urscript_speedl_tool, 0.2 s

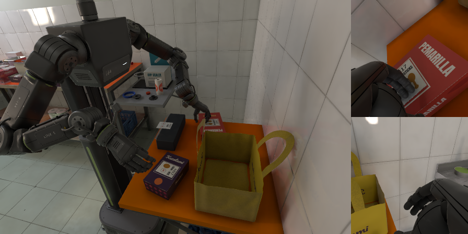R -111 386 403, 57 78 26, 51 -8 -85, 34, tips 13 16 104, 18 62 105, 3 62 105, -11 63 103, -23 65 92. L 94 552 823, -7 100 0, -100 -7 3, 33, tips 12 -16 104, 18 -62 105, 3 -62 105, -11 -63 102, -23 -65 92. Base. Camera 622, -4 53 85, 100 8 0

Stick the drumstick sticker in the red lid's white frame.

speedl(in_tool([-0.002, -0.006, 0.006, 0.04, 0.01, 0.09]), a=5) # right
rq_move(124) # right
set_thumb([-0.001, -0.022, 0.000]) # right
set_index([-0.004, 0.029, 0.000]) # right
set_middle([0.000, 0.027, -0.001]) # right
set_ring([0.000, 0.026, 0.000]) # right
set_little([0.000, 0.022, 0.000]) # right
speedl(in_tool([0.001, 0.001, -0.015, 0.00, 0.00, 0.00]), a=5) # left
rq_move(146) # left
set_thumb([0.000, 0.000, 0.000]) # left
set_index([0.000, 0.000, 0.000]) # left
set_middle([0.000, 0.000, 0.000]) # left
set_ring([0.000, 0.000, 0.000]) # left
set_little([0.000, 0.000, 0.000]) # left
set_base([0.000, 0.000, 0.00])
